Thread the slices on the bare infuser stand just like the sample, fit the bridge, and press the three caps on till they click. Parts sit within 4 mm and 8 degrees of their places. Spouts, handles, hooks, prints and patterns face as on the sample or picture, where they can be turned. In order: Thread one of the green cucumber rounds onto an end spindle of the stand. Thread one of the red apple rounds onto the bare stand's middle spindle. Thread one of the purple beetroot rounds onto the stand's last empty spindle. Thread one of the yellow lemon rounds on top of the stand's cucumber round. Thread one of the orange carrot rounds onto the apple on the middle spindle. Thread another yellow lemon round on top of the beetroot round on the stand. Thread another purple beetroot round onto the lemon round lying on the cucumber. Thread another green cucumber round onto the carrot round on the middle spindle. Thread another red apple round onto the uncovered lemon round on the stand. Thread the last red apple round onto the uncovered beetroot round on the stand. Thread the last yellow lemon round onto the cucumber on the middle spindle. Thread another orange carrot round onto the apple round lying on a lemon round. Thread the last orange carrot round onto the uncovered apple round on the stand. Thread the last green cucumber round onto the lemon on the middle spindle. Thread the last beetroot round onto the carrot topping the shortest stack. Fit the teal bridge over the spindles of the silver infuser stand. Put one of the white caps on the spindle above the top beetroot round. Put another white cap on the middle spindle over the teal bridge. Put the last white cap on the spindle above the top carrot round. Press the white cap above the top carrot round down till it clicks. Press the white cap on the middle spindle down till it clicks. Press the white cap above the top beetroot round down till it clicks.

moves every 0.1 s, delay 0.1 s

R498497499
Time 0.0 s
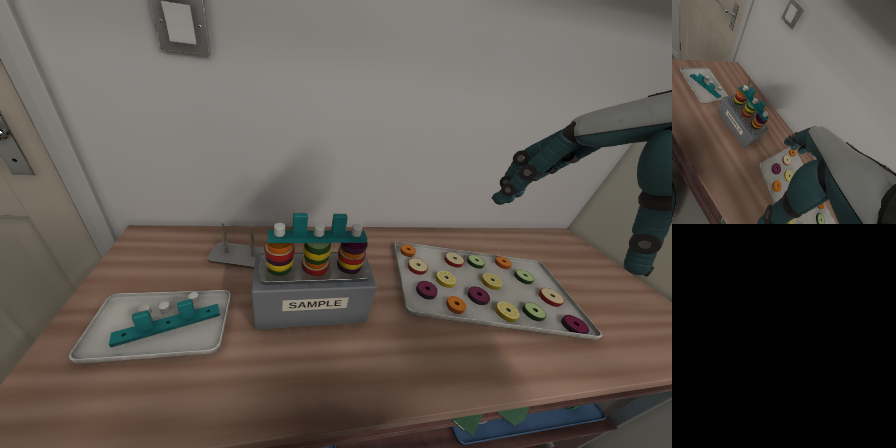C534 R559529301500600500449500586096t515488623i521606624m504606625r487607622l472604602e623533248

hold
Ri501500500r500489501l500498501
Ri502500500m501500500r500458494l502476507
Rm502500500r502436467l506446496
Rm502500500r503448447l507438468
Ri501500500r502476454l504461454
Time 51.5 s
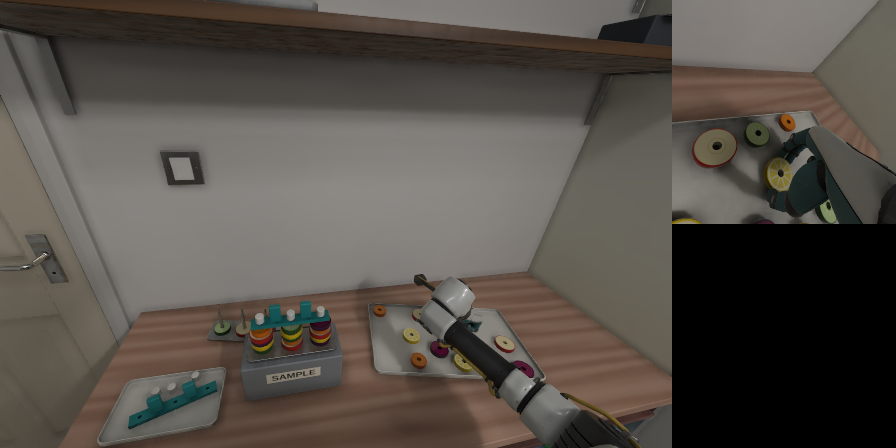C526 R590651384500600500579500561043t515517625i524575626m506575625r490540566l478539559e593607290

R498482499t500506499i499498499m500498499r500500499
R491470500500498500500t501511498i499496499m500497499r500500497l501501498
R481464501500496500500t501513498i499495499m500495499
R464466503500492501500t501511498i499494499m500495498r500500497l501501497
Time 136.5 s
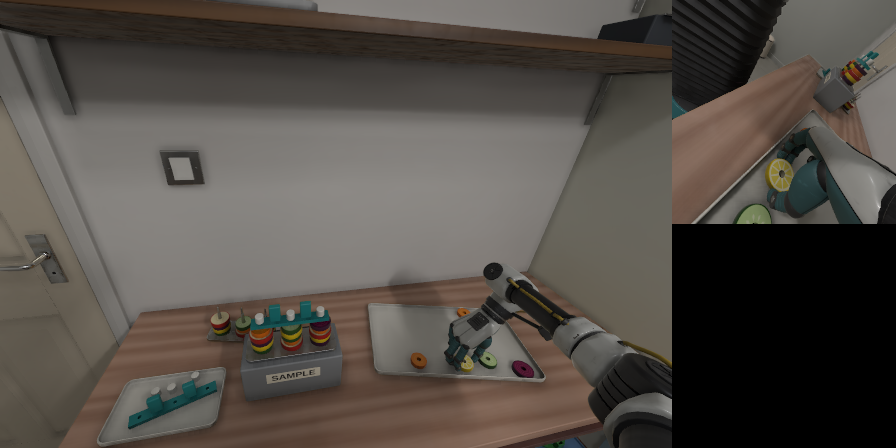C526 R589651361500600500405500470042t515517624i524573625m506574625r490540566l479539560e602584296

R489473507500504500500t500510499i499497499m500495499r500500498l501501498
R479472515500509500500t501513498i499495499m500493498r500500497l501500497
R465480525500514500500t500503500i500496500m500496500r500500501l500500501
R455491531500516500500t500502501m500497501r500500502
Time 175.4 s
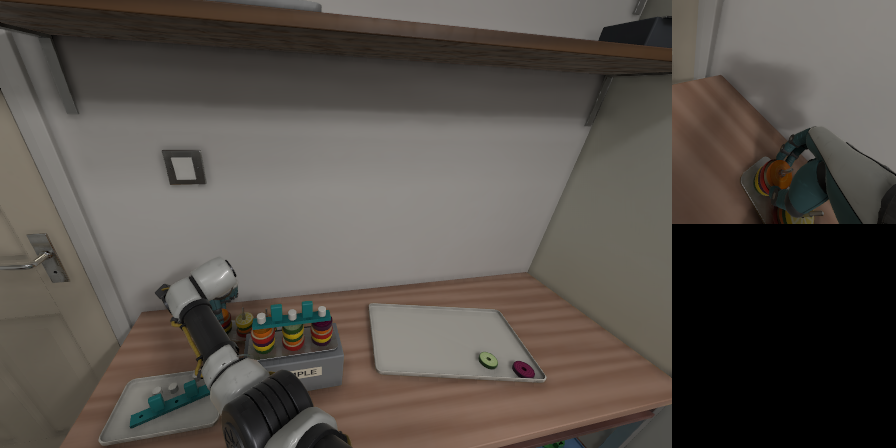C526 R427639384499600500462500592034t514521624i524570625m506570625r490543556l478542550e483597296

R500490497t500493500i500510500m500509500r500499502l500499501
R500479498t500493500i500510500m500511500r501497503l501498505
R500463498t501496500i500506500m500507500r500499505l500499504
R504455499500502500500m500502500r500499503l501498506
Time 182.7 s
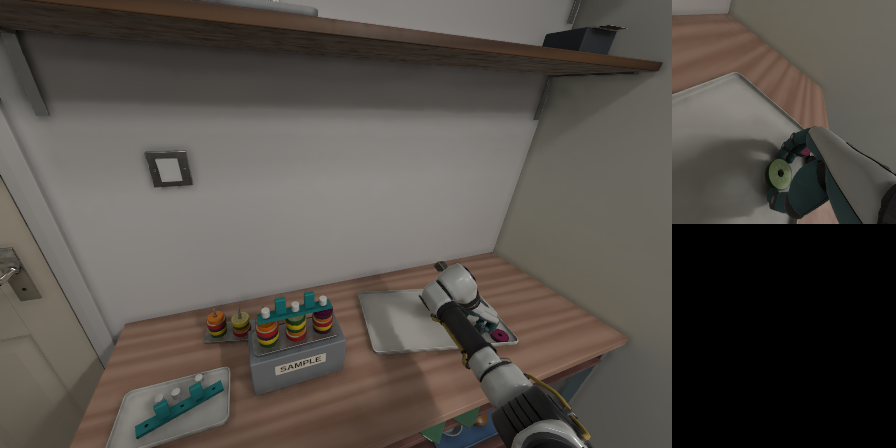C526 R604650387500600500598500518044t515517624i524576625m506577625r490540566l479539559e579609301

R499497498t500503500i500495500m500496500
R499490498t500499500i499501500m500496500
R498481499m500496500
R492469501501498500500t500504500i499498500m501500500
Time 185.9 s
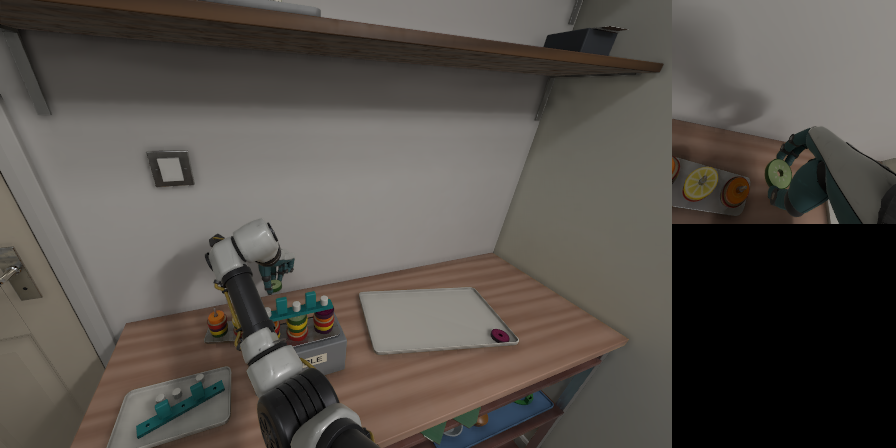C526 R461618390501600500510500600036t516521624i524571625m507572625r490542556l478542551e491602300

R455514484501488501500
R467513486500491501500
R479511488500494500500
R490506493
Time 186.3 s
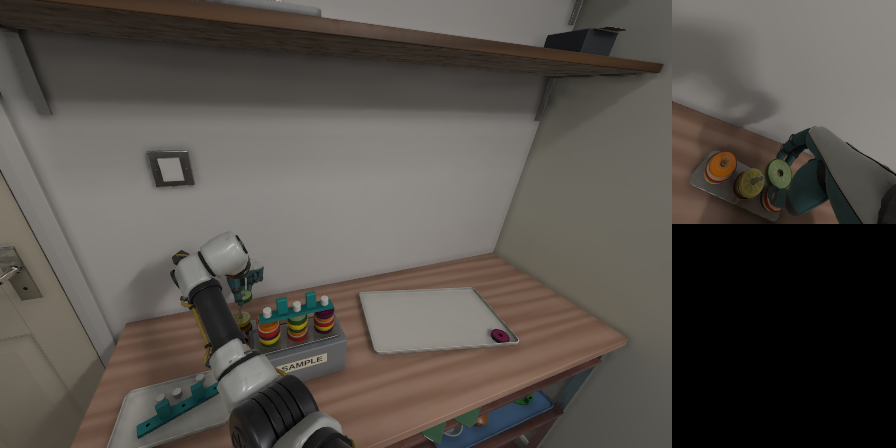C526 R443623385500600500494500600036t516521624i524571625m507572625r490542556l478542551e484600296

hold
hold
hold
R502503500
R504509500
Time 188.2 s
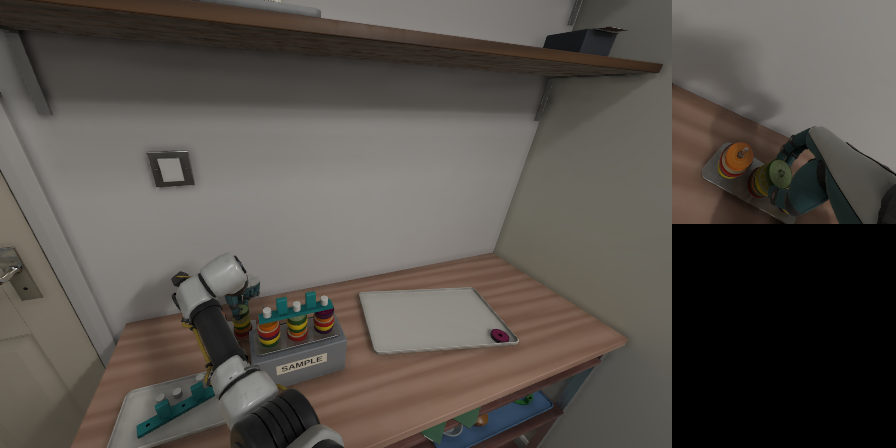C526 R441635384500600501490499600034t516521624i523570626m506570625r490542556l478542551e485604294

R500517498
R501504499t500514497i500491498m499491498
Ri500492498m499493498
Rt500509498
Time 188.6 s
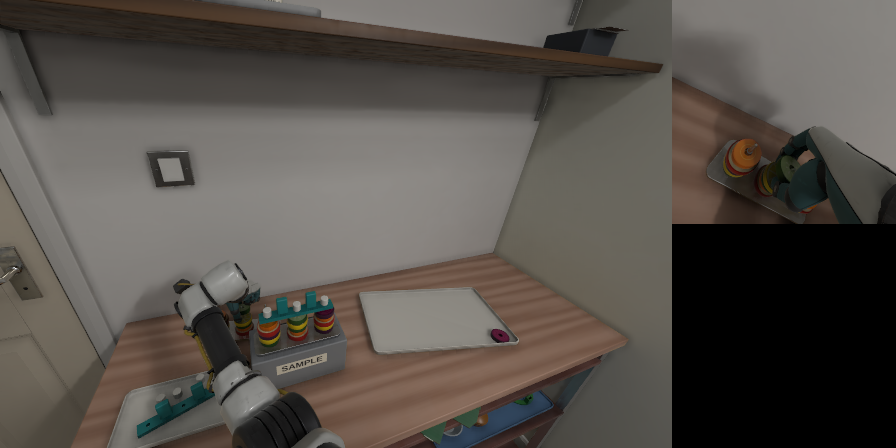C526 R441639384500600500490500600016t516533622i523563624m506564623r490542556l478542551e486605293

Rt500506498i499494499m500499500
R500500498t500502500i500498500m500501501
R500498498t500499500i500502500m500503501
Rt500497500i500504500m500505500
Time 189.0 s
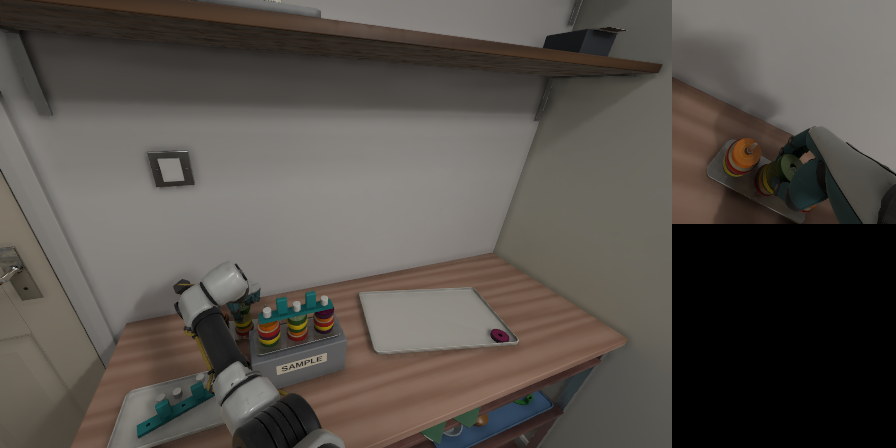C526 R441639384500600501490499600014t516533622i523563624m506560623r490542556l478542551e486605293

R500498498t501495500i500506500m500506500
Rt500483501i500516501m500515501r500500503l500500503
Rt499481502i500519501m501514502r500499504l500499503
R500498499t499488502i500518501m501511502r500498507l501498506
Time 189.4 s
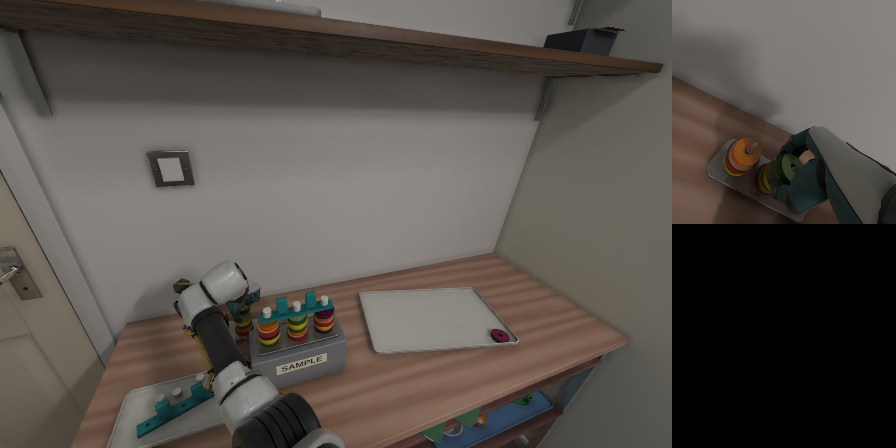C526 R441639384500600500490500600027t516526623i523569624m506568623r490542557l478542551e486605293

R500498499i500505500m501506501r500499504
Ri500498500r500501503l500500503
Ri500495500m500501500r500500502l500500502
Rr500500502l500500502
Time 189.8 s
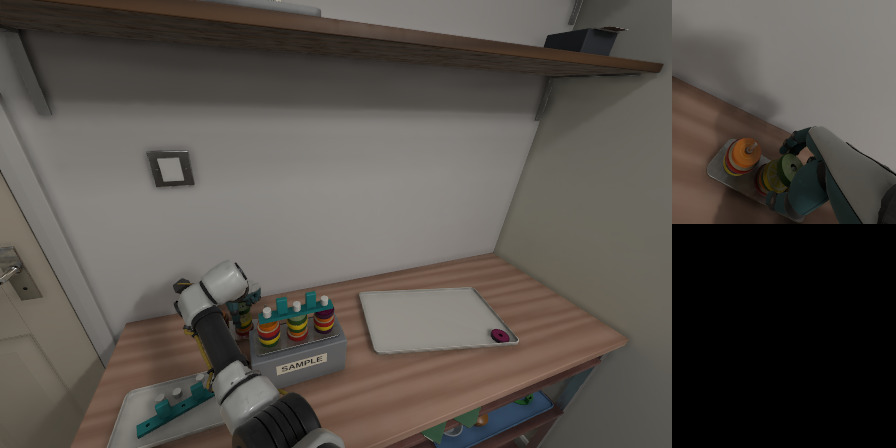C526 R441639384500600500490500600052t515514625i523583625m507580625r490541563l478540557e486605293

R500495500498500500500t500499499l501499502
R501491503494500499500r500500501
R501484505490500498500r500499501
R501480504487500498500
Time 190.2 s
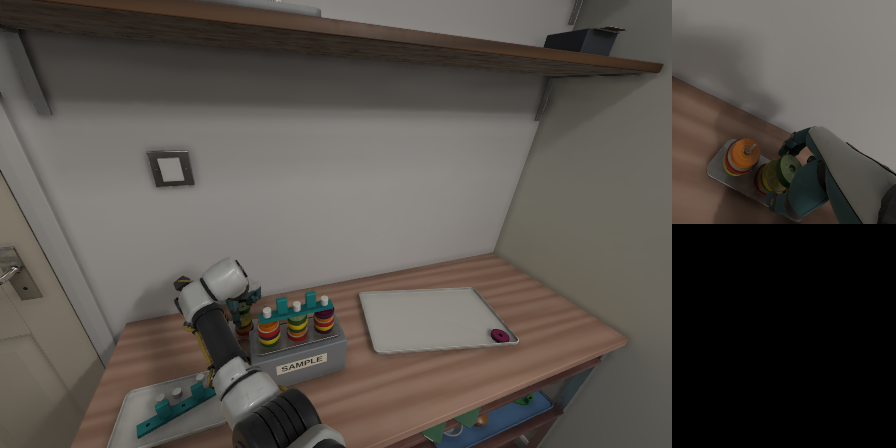C526 R441638384500600497490503599051t515514624i523580625m507580625r490541565l479539559e486603295

R500481501489500499500
hold
R500495498
hold
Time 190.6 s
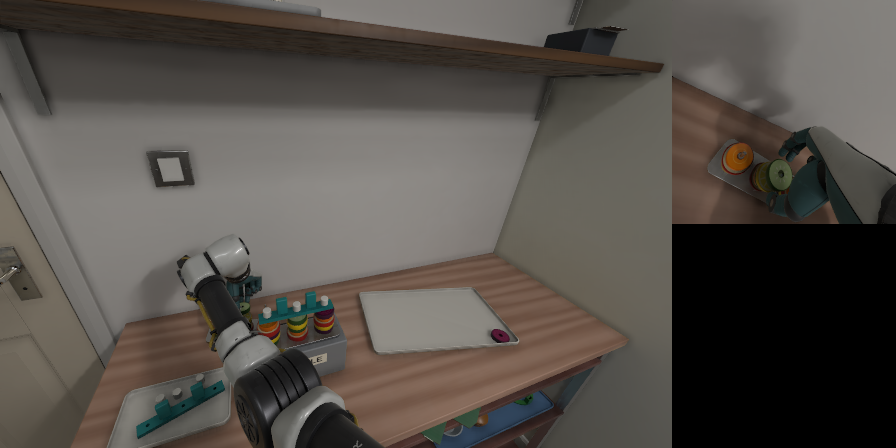C526 R442633385502599484491517598052t515513624i523580625m507580625r490540566l479539560e485592301

hold
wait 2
Rt500505500i500495500m500495500
hold
Ri500495500m500495500
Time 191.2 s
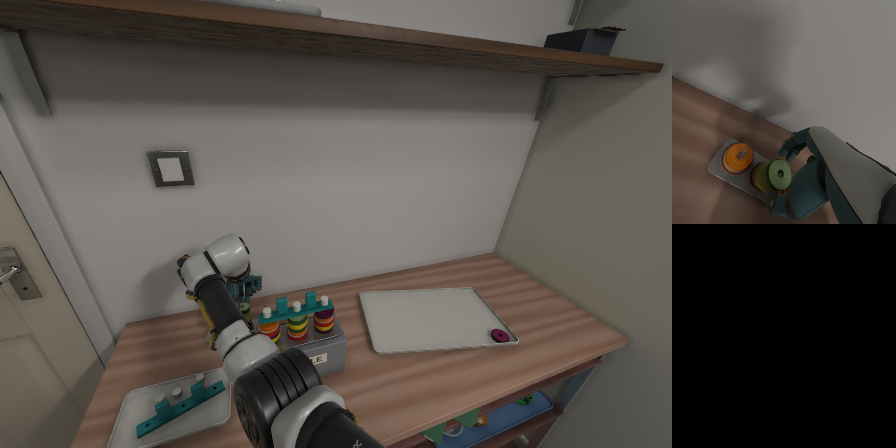C526 R442632385502599483491517598050t515514624i523579625m507579625r490540566l479539560e485592301

Rt500504500i500495500m500495500
Ri500496500m500495500
Rt500503500i500496500m500495500
Rt500499500i500495500m500501500
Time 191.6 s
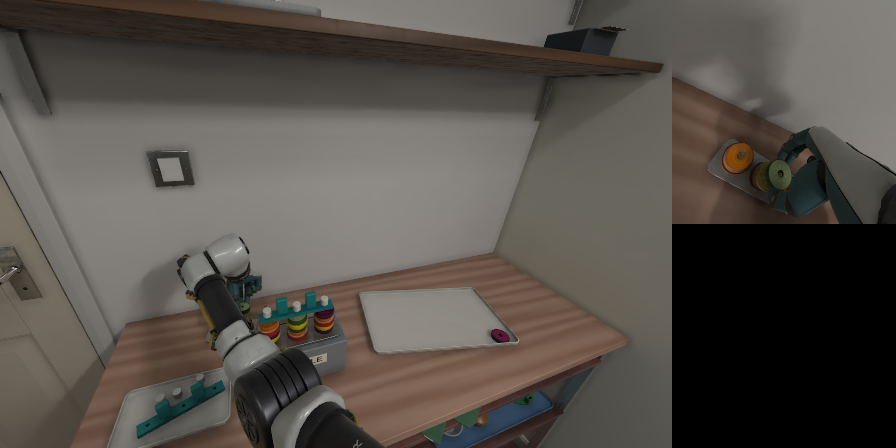C526 R442632385502599483491517598039t515518624i523573625m507573625r490540566l479539560e485592302

Rt500502500i500499500m500499500
Rt500509499i500497500m500496499r500500499l500500499
Rt501516498i499495499m499492498r500500497l501500497
Rt501513498i499496499m500494498
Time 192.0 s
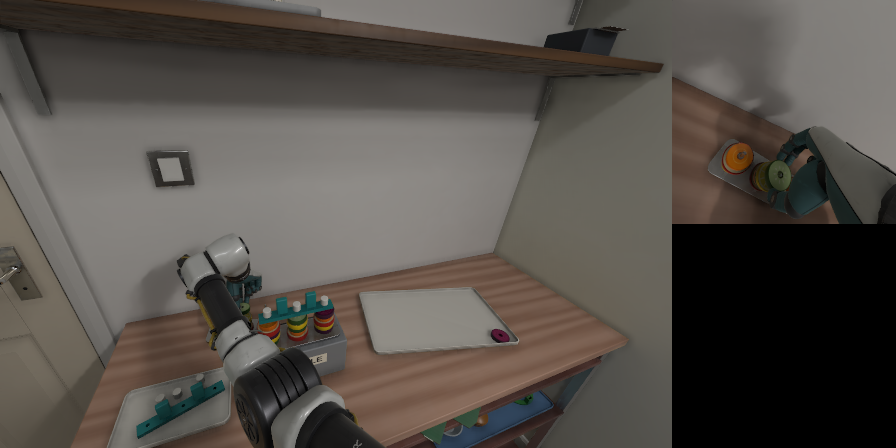C526 R442632385502599483491517598038t515518624i524571626m507572625r490540566l479539559e485592301

Rt501513498i499494499m500493498r500500497
Rr500500497l501500497
hold
R500499498503500500500r500500497
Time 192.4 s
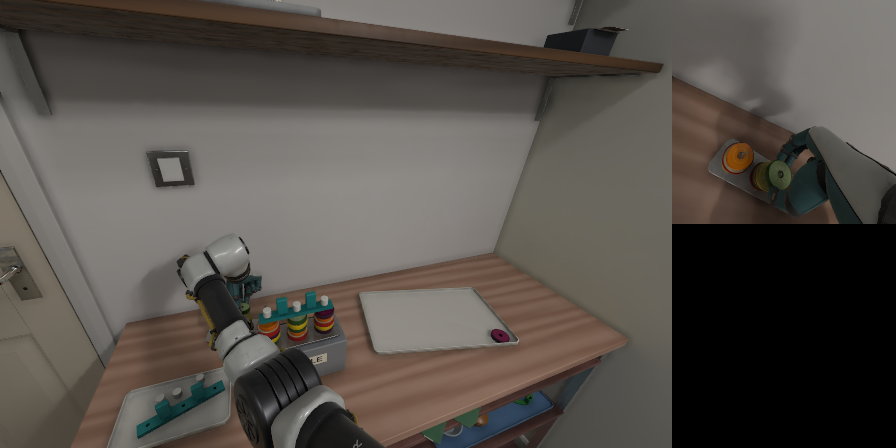C526 R442632385502599483490517598035t515520624i523570625m507571625r490540562l479539556e485592302

R500499497507500501500r500501497l500500498
R500499495511500501500
R500499494512500502500t501514497i500494498m499493498r500501498l500501498
R500499495511500501500t501516497i500493498m499492498r500501498
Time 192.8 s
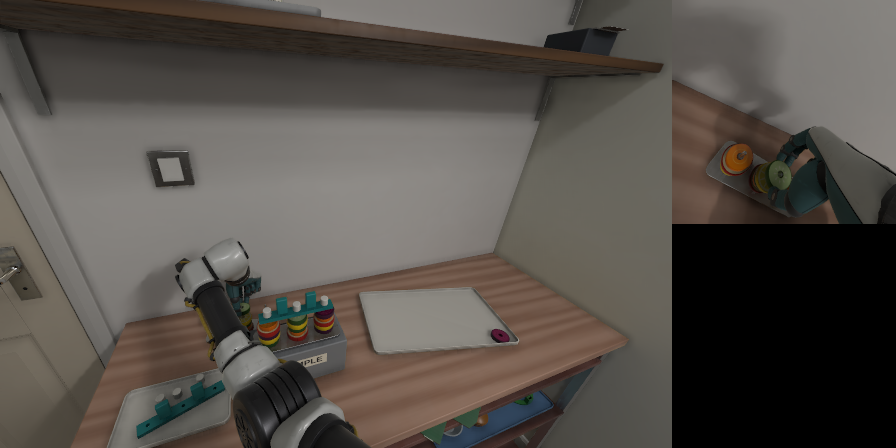C526 R442632385501600491490509599035t515520624i523570626m507570625r490541559l479539553e485597298

Rt501518496i499492498
Rr500501499l500501499
Rm500491497
Rr499501499l500501499
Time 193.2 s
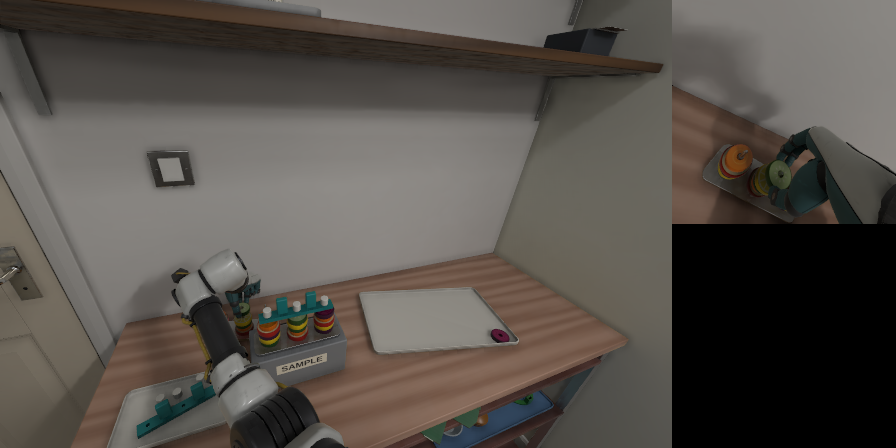C526 R442632384500600500490500600034t515521624i524570625m506570625r490541557l479540552e485603294

hold
R499498498
hold
R498500498
R499501498
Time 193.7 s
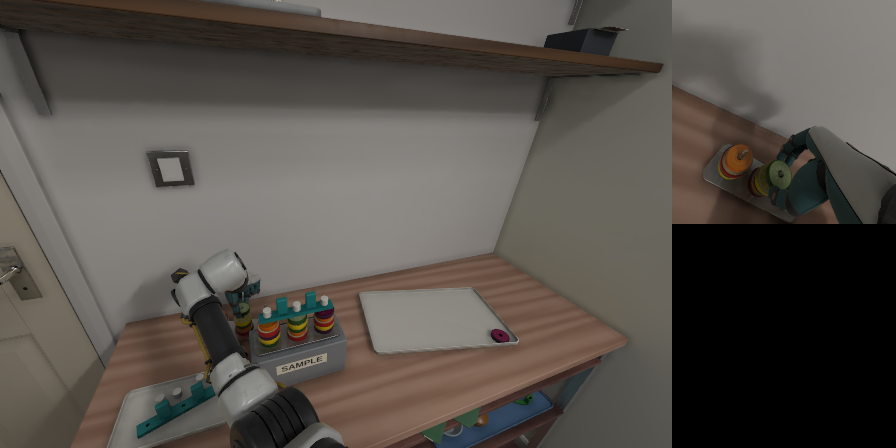C526 R442632384500600500490500600034t515521624i523570625m506570625r490542556l478541551e485603294

R499502498
R500503499
R500504499
R500504499
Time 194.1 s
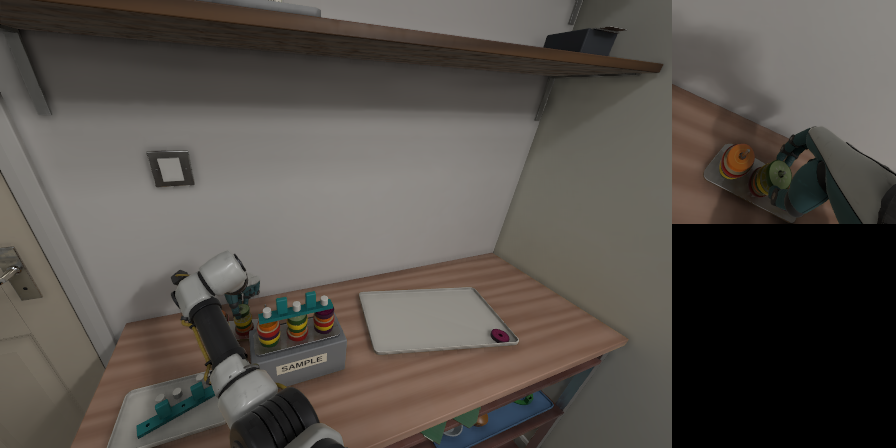C526 R441634384500600500490500600034t515521624i523570625m506570625r490542556l478541551e485603294

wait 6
R499498498
hold
hold
R499501498
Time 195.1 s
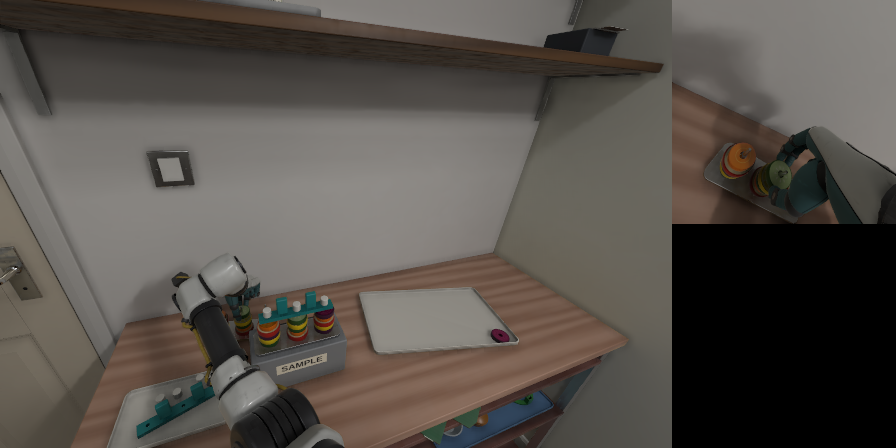C526 R441635384500600500490500600034t515521624i523570625m506570625r490542556l478541551e485603294

R499503498
R500506498
R500507498
R500507499
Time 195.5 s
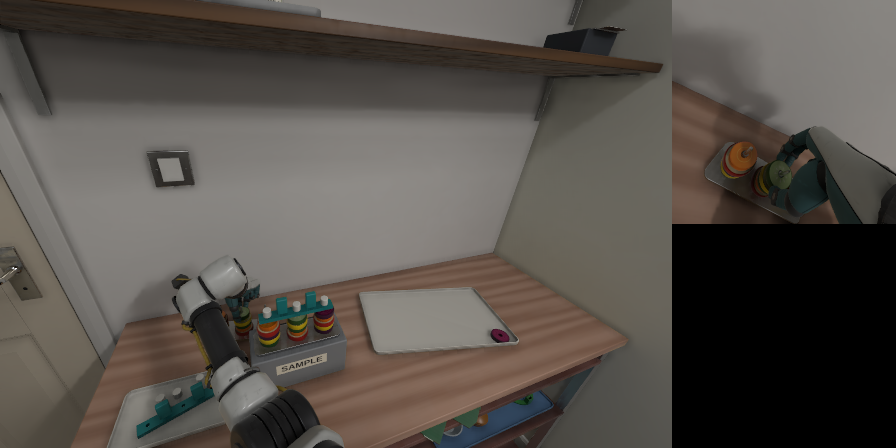C526 R441637384500600500490500600034t515521624i523570625m506570625r490542556l478541551e485604293

R500506499
hold
hold
R500500499t501513498i500494499m500494499
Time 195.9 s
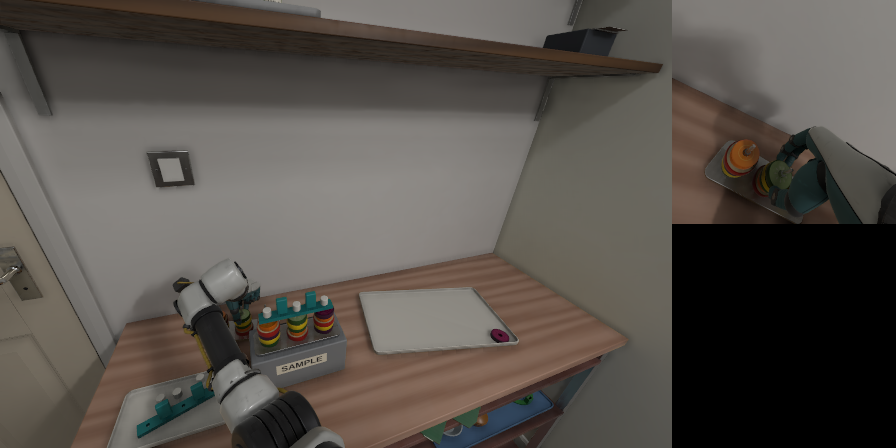C526 R441638384500600500490500600034t515521624i523569625m506570625r490542556l478541551e486604294

R500498499t500504500i500498500m500498500
R500497498t500499500i500501500m500501500
R500496498t500497500i500503500m500503500
R500490498t500496500i500505500m500505500
R500480499t500491500i500511500m500511500r500500503l500500503
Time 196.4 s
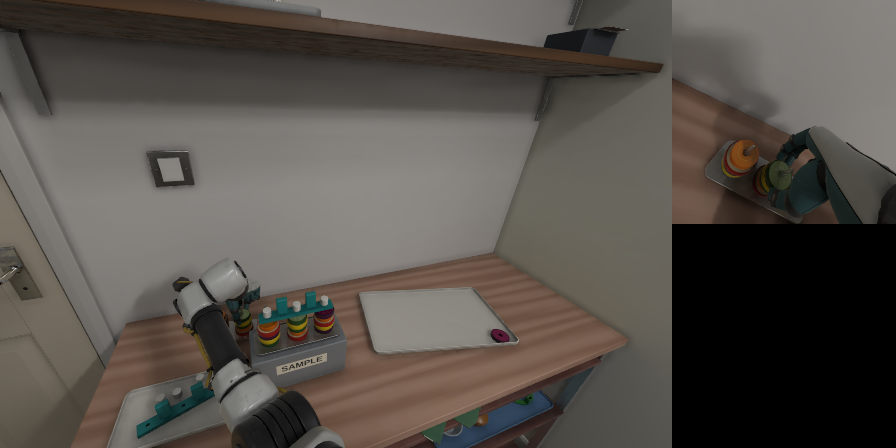C526 R441638384500600500490500600037t515519624i524571625m506572625r490542556l478541551e486604293

R500465499t500494500i500509500m500509500r500499504l500499503
R504456500500501500500t500497500i500506500m500505500r500500505l501498506
R520458504500506500500r500500504l500499504
R540469509500511500500r500500504l500500503
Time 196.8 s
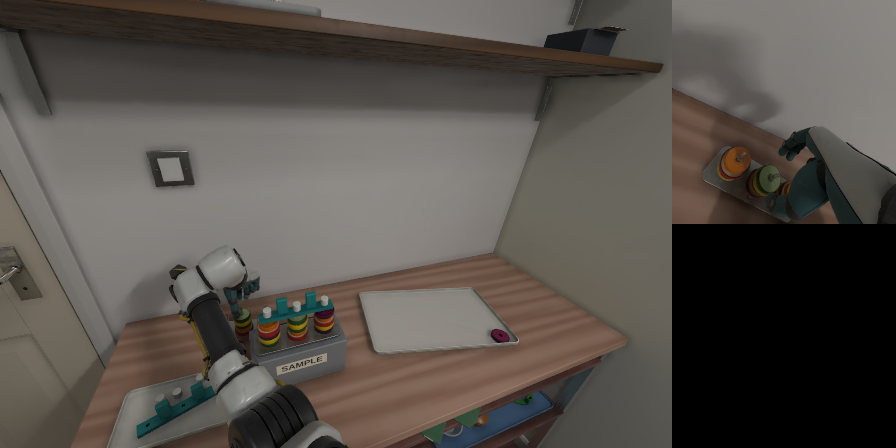C526 R442628384500600500491500600055t514512624i524581625m506582625r490542560l478540554e485601294

R555480513500514500500r500500502l500500502
R560486513500514500500r500500502
R561491512500513500500l501500501
R561494511500513500500l501500501
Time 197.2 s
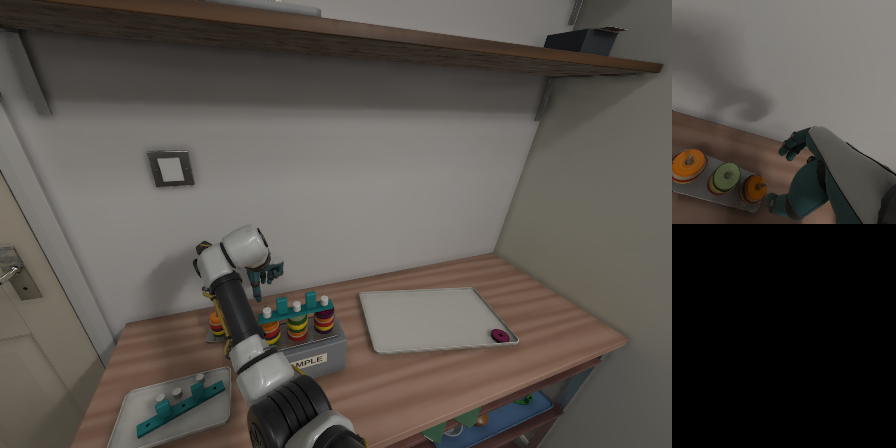C526 R459619389500600500506500600054t514512624i524581625m506581625r490542564l478539558e490603299

R561494511500513500500r500499501
R561495510500513499500
R561496509500513499500r500499501l500500501
R561498508500513499500r500499501
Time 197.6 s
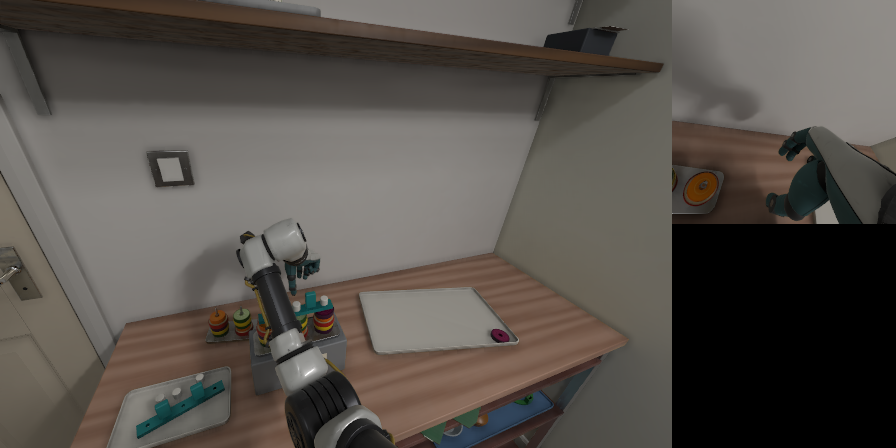C526 R480617393499600500521500598054t514512624i524581625m506581625r490541565l479539559e502608304

R561499507500512500500
R562500506500513500500
R562502504500513500500
R561503503500514500500
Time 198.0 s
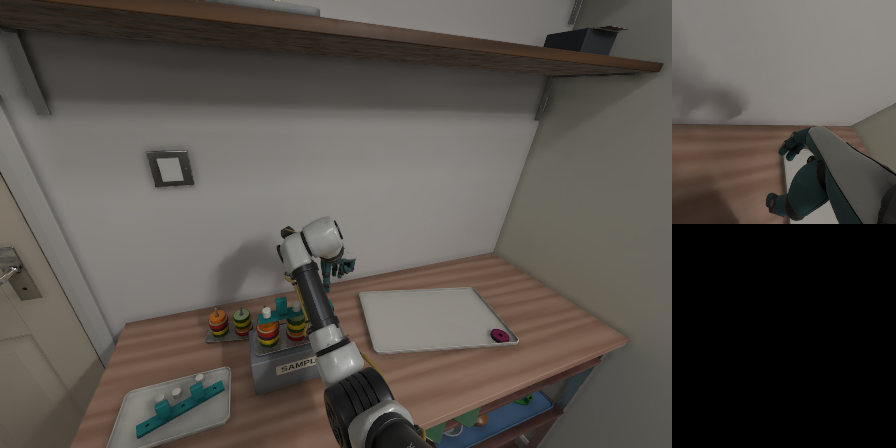C526 R506617396500600500539500592054t514512624i524581625m506581625r490540566l478539560e516611309

R561504502500514500500
R562505502500514499500
R562507500500514499500
R562509499500515499500
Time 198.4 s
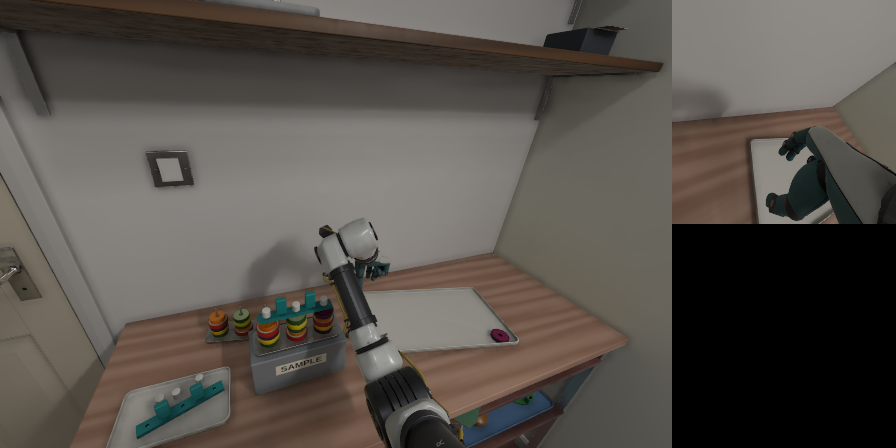C526 R529619398500600500555500583054t514512624i524581625m506581625r490540566l478539560e533613311

R561510497500515500500
R561510496500515500500
R560511495500515500500
R560512494500516500500
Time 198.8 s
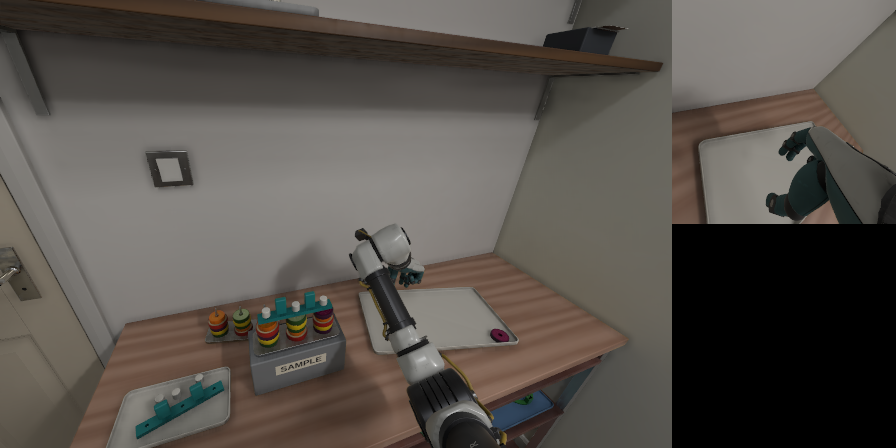C526 R553624398500600500570500571054t514512624i524581625m506581625r490540566l478539560e551613310

R560513492500516500500
R559513491500515499500
R560513490500515499500
R559514489500515499500
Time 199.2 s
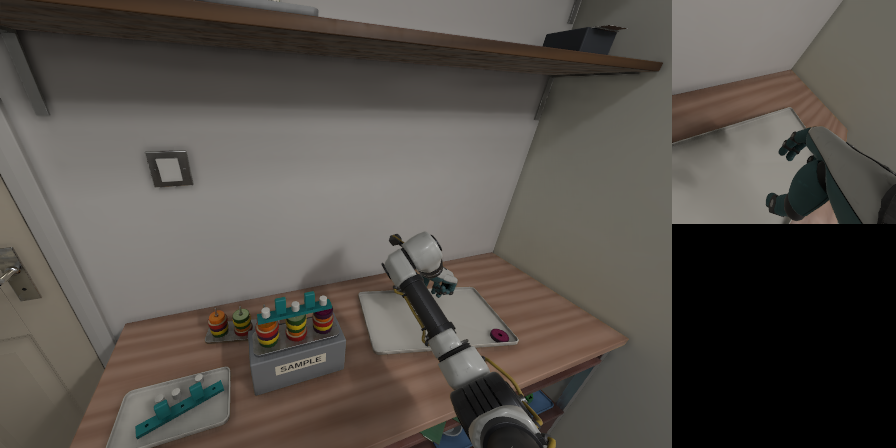C526 R575629396500600500583500555054t514512624i524581625m506581625r490540566l478539560e568610307

R560514488500515500500
R559515487500514500500
R559514485500514500500
R558515484501513499500
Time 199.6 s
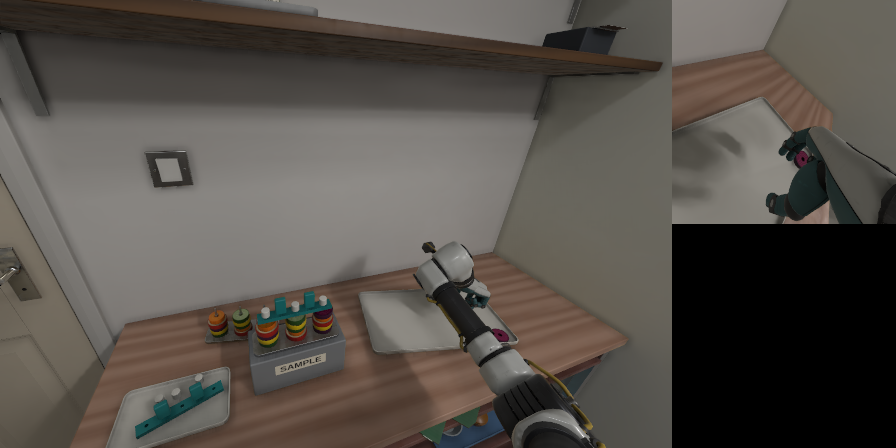C526 R598635392500600500592501538054t514512624i524581625m506581625r490540566l478539560e582605303

R552514484501512499500
R546514484500511500500
R533512486500508500500
R521510489500505500500
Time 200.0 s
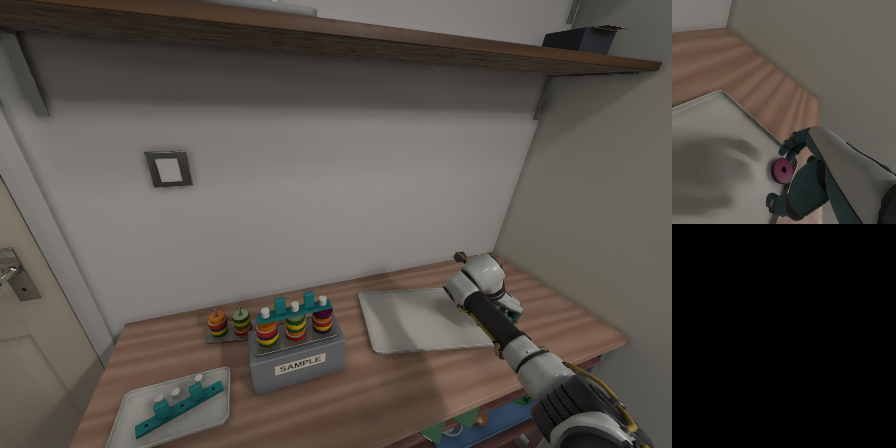C526 R618642387500600500597500523054t514512624i524581625m506581625r490540566l478539560e591599299

R509505493500503499500
R503501496
hold
hold
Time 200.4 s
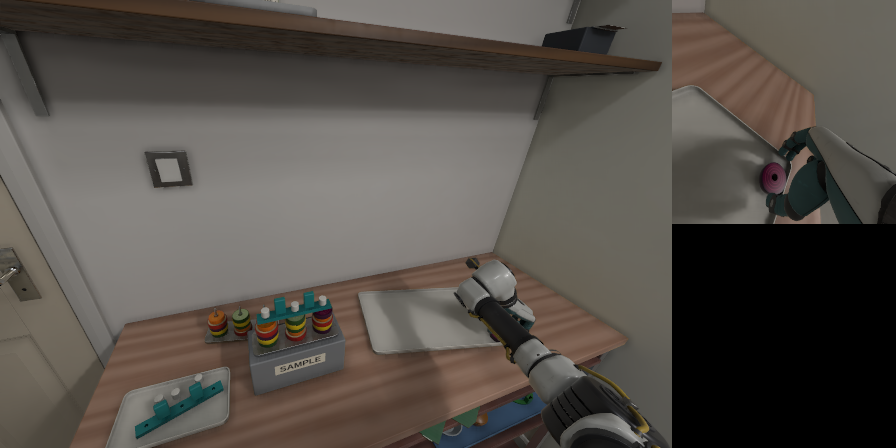C526 R624645384500600500598500518054t514512624i524581625m506581625r490540566l478539560e593598297

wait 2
R499502497
R498507496
R498511496
R499511498
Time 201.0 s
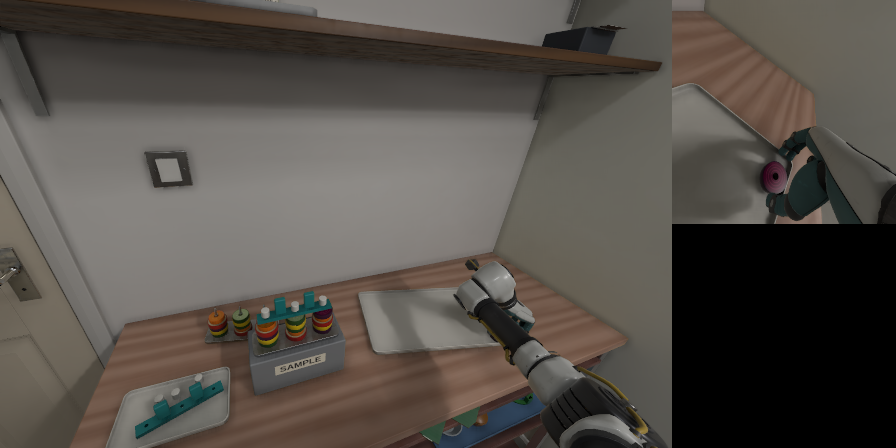C526 R624647384500600500598500518054t514512624i524581625m506581625r490540566l478539560e592599297

R499507499
hold
hold
hold
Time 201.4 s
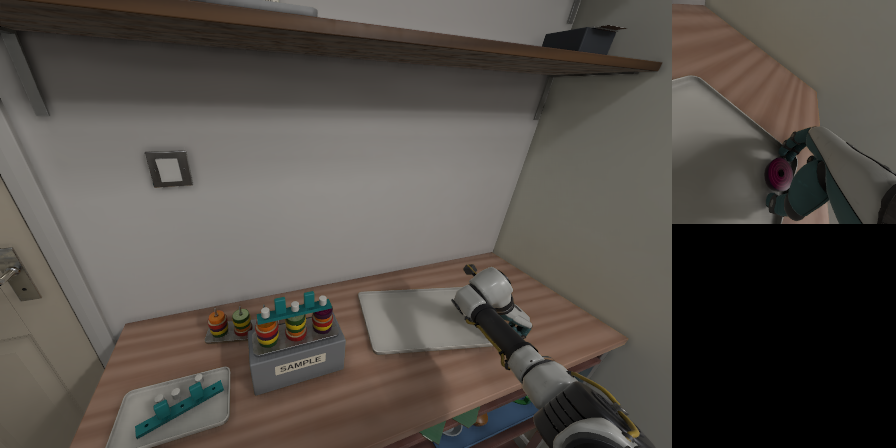C526 R624650384500600500598500518054t514512624i524581625m506580625r490540566l478539560e591601297

R500499498t501505500i500495500m500495500
R500500498
R500500498i500495500m500495500
Rt500504500i500495500m500495500
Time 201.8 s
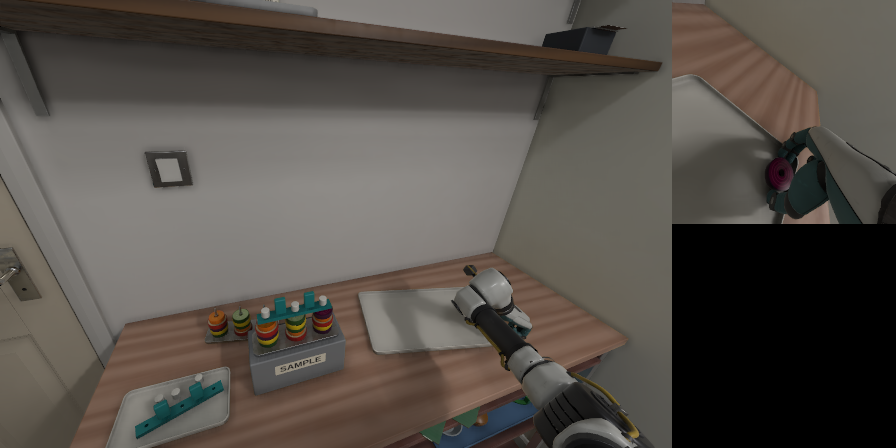C526 R624651384500600500598500518046t515516624i524578625m506576625r490540566l478539560e591601297

Rt500504500i500495500m500495500
R499497498t500499500i500495500m500499500
R499490498t500499500i500495500m500501500
R498481499t500505499i500498499m500498499
